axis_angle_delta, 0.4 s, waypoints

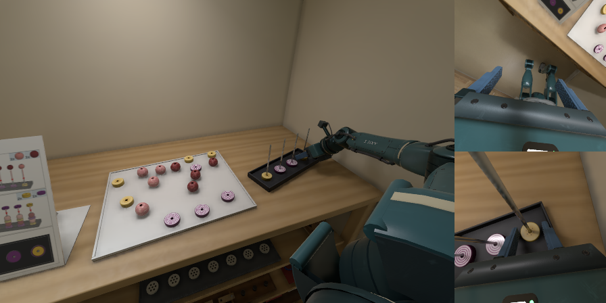R 400 -750 25, 69 -16 -71, -22 -98 1, 47. L 375 181 323, 0 0 -100, 0 -100 0, 110. Base. Head -41 31. Camera 97 -59 453, 65 -56 -51, -66 -76 0

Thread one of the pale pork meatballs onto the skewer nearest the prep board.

right position: -3.7 6.7 6.0; rotation: 0.52 -0.24 0.82 0.6; gripper: 5.2
left position: 0.0 0.0 0.0
head: 0.1 0.0
